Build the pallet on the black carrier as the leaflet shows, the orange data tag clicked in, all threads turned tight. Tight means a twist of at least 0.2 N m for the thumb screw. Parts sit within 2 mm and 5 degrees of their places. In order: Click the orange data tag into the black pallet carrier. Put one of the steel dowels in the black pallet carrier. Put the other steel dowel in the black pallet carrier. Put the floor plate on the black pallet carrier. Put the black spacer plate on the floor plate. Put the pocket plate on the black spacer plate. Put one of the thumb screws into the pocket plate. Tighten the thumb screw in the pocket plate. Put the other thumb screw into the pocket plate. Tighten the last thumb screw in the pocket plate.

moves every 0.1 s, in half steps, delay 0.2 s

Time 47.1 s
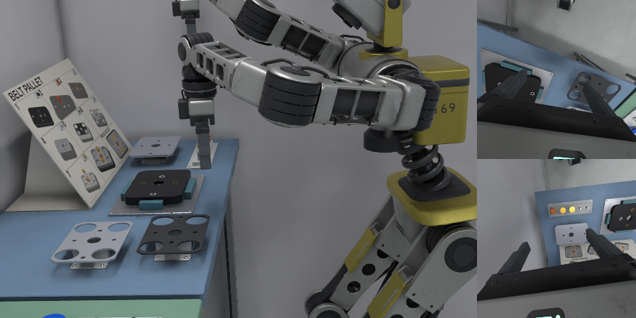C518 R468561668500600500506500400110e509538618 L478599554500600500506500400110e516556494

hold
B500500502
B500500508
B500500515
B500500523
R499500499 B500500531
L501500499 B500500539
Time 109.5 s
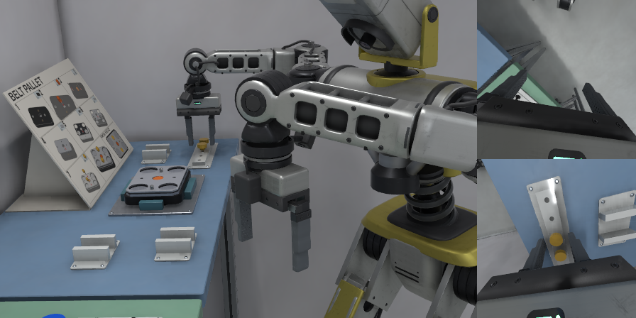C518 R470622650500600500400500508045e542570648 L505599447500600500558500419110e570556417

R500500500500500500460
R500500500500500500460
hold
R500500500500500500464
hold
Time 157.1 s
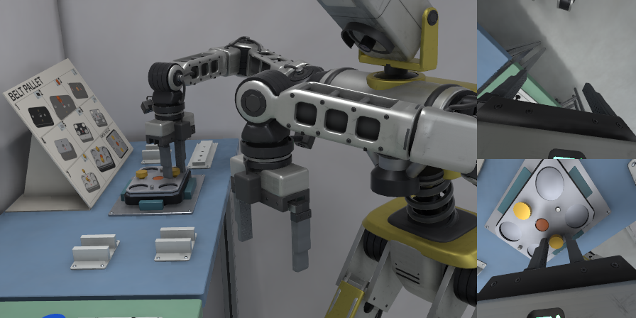C518 R459617583500600500540500592034e501565641 L505599447500600500558500419110e570556417

R500500500500388500500
R500500500500386500500
R500500500499386501500
R500500500499388501500e503508503
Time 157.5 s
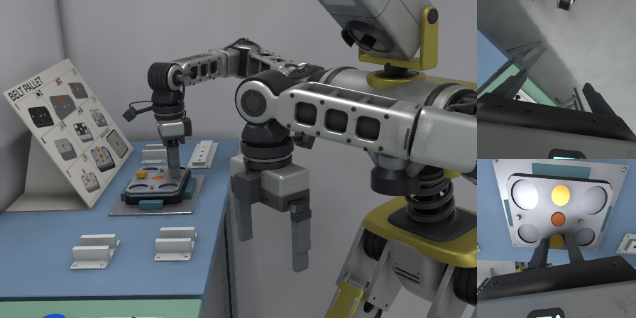C518 R458617583500600500459500591034e501565641 L505599447500600500558500419110e570556417

R501500501501388501500
R500500500501388501500
R500500500500388500500
R500500500500388500500
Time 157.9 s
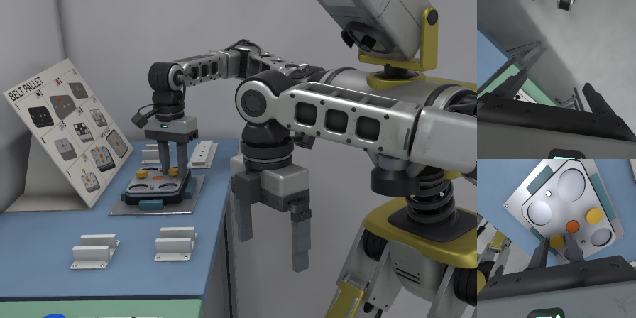C518 R458617583500600500405500530034e501566641 L505599447500600500558500419110e570556417

R500500500500388500500
R500500500500388500500
R500500500500388500500e499504499
R500500500500388500500
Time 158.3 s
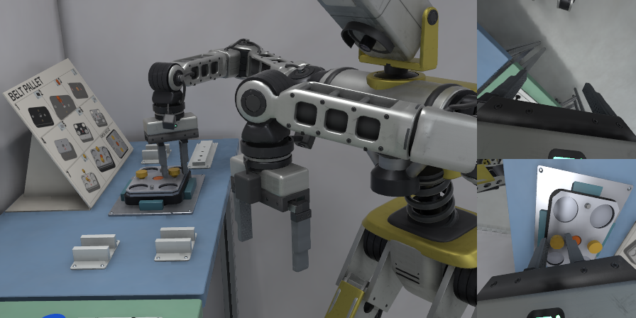C518 R458617583500600500409500459034e501566641 L505599447500600500558500419110e570556417

R500500500500388500500
R500500500500388500500
R500500500500386500500
R500500500500402500484e499510501
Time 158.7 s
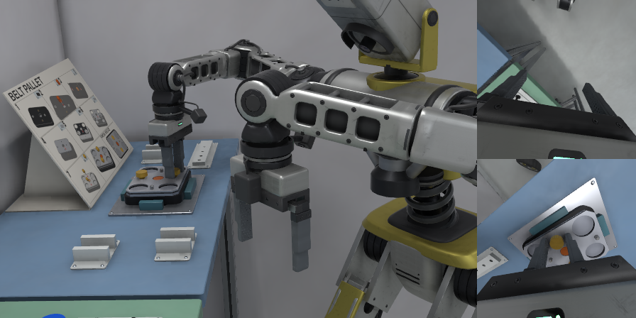C518 R458617583500600500479500402034e501566641 L505599447500600500558500419110e570557417

R500500500500480500500
R499500499500564500500
R499500499500606500500
R500500500500612500500
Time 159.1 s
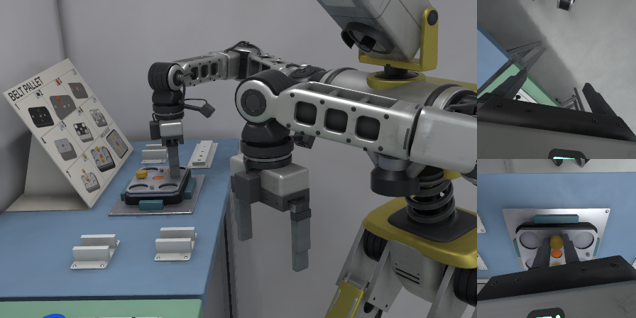C518 R458617583500600500497500400024e501567641 L505599447500600500558500419110e570557417

R500500500500612500490
R500500500500612500500
R499500501500614500500
R499500501500614500500e499502499
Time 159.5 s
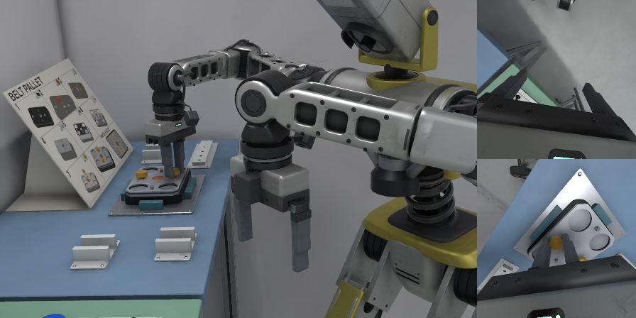C518 R458617583500600500424500435024e501566641 L505599447500600500558500419110e570557417

R500500503500612500500
R501500501500612500500
R501500501500612500500
R501500501500612500500
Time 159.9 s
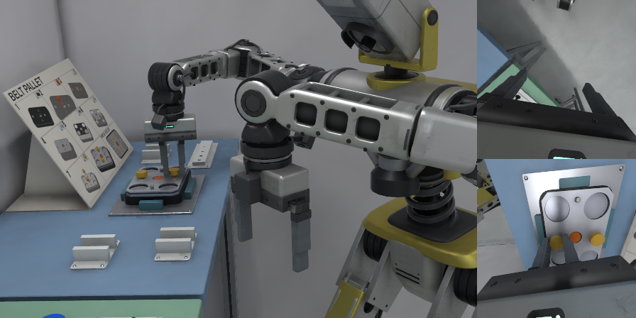C518 R458617583500600500401500514024e501566641 L505599447500600500558500419110e570557417

R501500501499614499500e501504501
R501500501499614499500
R503500500499612499500
R503500500499612499500
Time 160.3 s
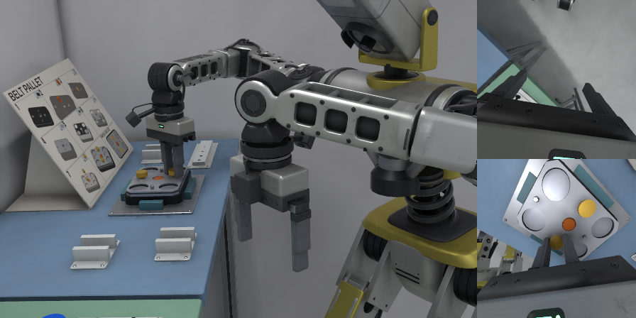C518 R458617583499600500444500583024e501566641 L505599447500600500558500419110e570556417

R503500500499612499500
R504500498499612499500
R504500498499612499500
R504500498499612499500e501502501
